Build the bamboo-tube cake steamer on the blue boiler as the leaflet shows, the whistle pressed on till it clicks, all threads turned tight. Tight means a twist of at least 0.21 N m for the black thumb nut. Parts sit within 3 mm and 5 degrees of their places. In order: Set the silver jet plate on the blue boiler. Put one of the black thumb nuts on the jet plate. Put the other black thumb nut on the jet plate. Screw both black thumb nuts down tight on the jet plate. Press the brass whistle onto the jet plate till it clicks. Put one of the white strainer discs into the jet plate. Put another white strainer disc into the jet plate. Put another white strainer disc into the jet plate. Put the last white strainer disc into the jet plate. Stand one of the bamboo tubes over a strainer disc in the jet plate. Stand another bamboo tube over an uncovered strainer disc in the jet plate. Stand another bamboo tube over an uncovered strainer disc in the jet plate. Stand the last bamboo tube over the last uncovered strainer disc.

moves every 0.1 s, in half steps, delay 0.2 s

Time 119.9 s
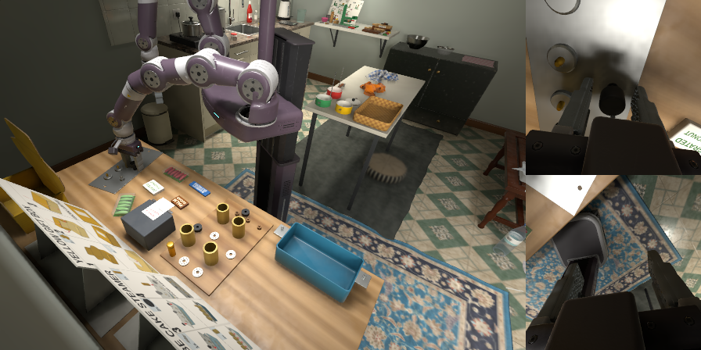C540 R396632529500600500456500590080e421511527 L378685473500600500593500465048e427581460

hold
L502502499500500500468
hold
hold
hold
L502498499
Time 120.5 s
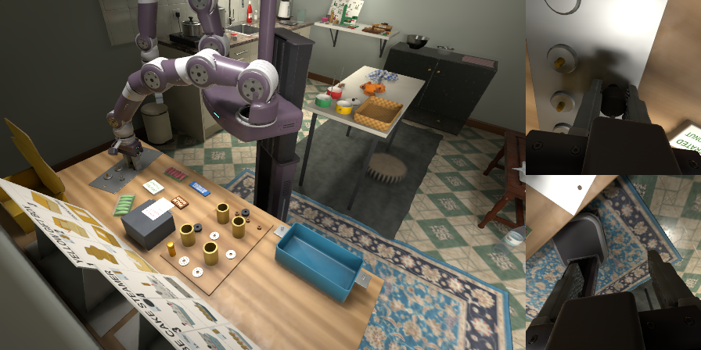C540 R396632529500600500456500590080e421511527 L378685473500600500594500465027e427581460

L504482500
L508466497500498500500
L511456498501492502500
L515458498501482502500
L512468497501472502500
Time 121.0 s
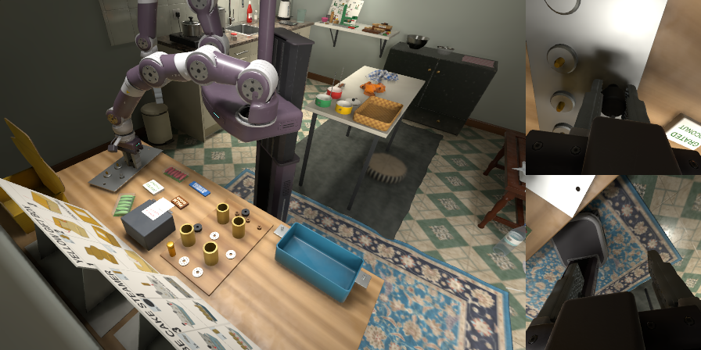C540 R396632529500600500456500590080e421511527 L379679473500600500594499467027e427574460

L509482499500470500500
L504492500500480500500
hold
hold
hold
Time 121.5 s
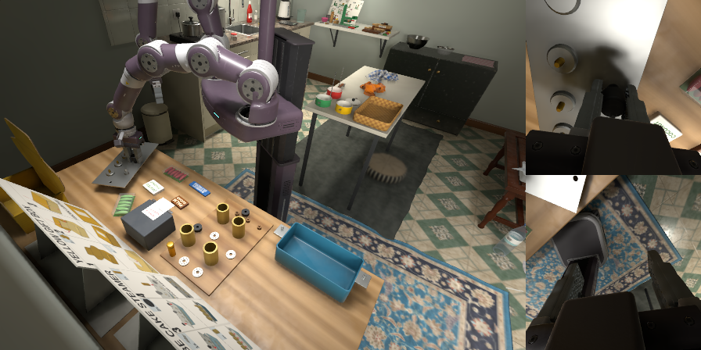C540 R396632529500600500456500590080e421511527 L381675472501600500599499487027e427569460

hold
hold
R504500500
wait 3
R503502498 L503494498500484504500
L506490499500468504500
L510486496501464502500
R504502500 L511488498500464500500
